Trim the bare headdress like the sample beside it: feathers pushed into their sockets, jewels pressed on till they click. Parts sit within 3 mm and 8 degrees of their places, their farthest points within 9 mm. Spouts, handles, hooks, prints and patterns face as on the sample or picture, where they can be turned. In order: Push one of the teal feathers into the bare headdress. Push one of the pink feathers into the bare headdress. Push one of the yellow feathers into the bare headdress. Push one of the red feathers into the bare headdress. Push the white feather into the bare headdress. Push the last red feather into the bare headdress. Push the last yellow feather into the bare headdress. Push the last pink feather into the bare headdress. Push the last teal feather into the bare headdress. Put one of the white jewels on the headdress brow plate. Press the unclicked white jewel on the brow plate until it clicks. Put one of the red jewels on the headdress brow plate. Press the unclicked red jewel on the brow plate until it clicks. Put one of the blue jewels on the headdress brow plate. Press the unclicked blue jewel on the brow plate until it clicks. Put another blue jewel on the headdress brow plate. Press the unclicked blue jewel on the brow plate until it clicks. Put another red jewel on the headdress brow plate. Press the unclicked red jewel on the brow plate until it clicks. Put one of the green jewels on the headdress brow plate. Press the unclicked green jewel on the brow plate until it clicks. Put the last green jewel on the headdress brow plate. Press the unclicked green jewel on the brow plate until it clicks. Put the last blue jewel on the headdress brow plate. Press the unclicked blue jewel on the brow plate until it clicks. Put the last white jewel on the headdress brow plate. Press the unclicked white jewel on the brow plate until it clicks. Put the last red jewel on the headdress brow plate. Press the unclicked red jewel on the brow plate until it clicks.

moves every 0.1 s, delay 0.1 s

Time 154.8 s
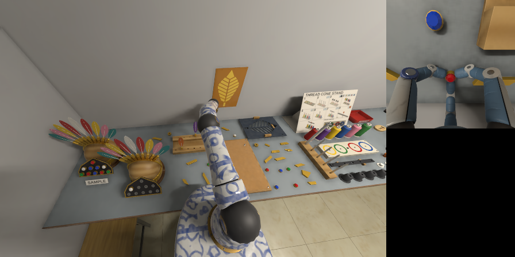C548 R533690419500600500409500541019t500482633i515509633m485509633e517597345

R500498500t500506496i492496494m508495494
R500495500i492496496
R500487498e494493497
R499479496
R496469490501500500500i493496496
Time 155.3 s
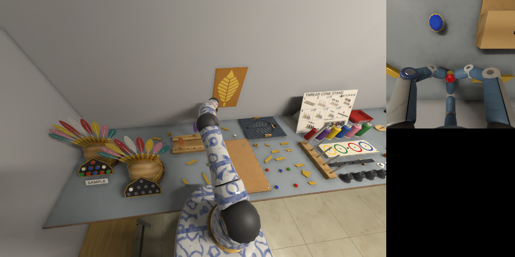C548 R533686419500600500409499541016t500483631i514508631m487508631e515596344

R495463482502500500500
R492458475502500500500
R490456472502500500500
R490457471502500500500e484456469
R490457470502500500500e486459466
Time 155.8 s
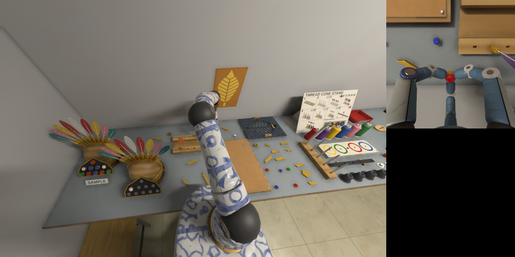C548 R529665407499600505409497541016t500483631i514508631m487508631e508573334

R490456469502500500500e490460463
R490456469502500500500e494462461
R490456470502500500500e498464459
R490456470502500500500e501467458
R490456470502500500500m506495496e504470457
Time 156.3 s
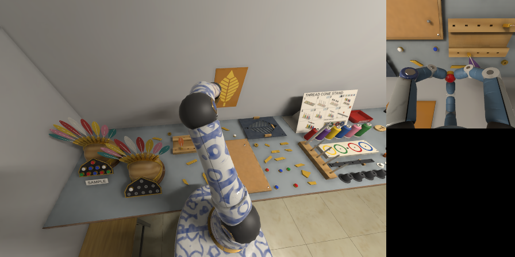C548 R523641391499599511409494540016t500483631i514508631m487508631e503551313

R490456470502500500500e508472456
R490456471502500500500e514474456
R490457471503500500500e520476455
R485463469504500500500e527478454
R479471468505500500500
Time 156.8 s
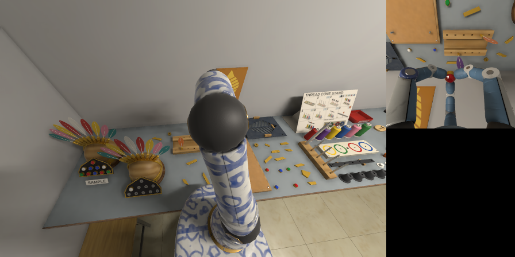C548 R517617374498598518409491540016t500483631i513508631m486507632e510535287

R471483467506501501500
R464494467508500501500e581493482
R460499469510500501500e569501493
R458497469511500502500e539503494
R456497466511500502500e519502493
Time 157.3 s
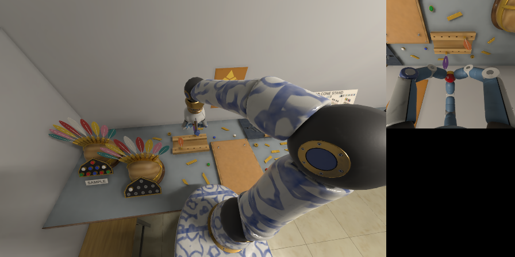C548 R498611357497594534409484538016t500483631i513508631m486507632e543529272

R457498466511500502500e507500493
R458500466510500502500e498499495
R457500466510500502500
R457500466510500502500
R458500466510500502500i494495496
